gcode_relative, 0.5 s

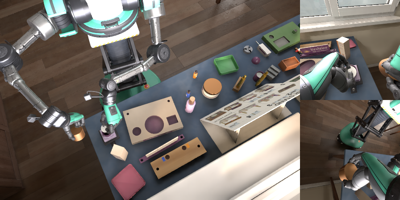R 541 -297 116, 46 -7 -89, -82 36 -45, 51, tips 15 13 124, 24 79 125, 6 80 125, -10 43 56, -22 41 51. L 553 -173 74, 17 -51 -84, -95 -31 0, 4, tips 18 -32 106, 18 -58 108, 6 -44 68, -10 -41 60, -21 -40 55. Base. Camera 902 -12 1026, -40 8 -91, 30 95 -5

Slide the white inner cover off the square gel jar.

T1 G91 G1 X0.0 Y0.0 Z0.0 A0.0 B0.0 C0.0 S36.0
T2 G91 G1 X-45.1 Y15.0 Z-10.2 A0.0 B0.5 C19.7 S0.2
T2 M100 (thumb) 0.0 -1.1 -0.2
T2 M100 (index) 0.1 0.9 -0.2
T2 M100 (middle) 0.1 0.0 -1.2
T2 M100 (ring) 0.1 -0.8 -1.2
T2 M100 (little) -0.4 0.0 -1.0
